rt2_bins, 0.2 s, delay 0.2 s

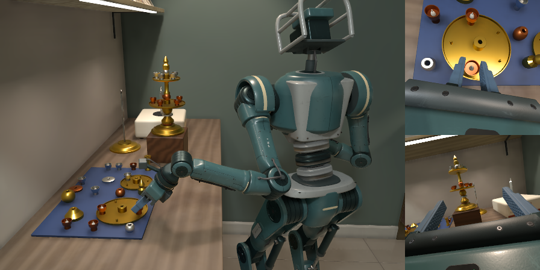R 305 74 212, 46 80 38, 87 -50 1, 110. L -65 654 44, 36 58 -73, 85 -52 0, 28. Base. Camera -1004 775 577, 90 -32 -31, -33 -94 0

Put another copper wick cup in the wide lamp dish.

0 128 128 128 128 128 128 0 128 128 128 127 128 128 156 128 128 128
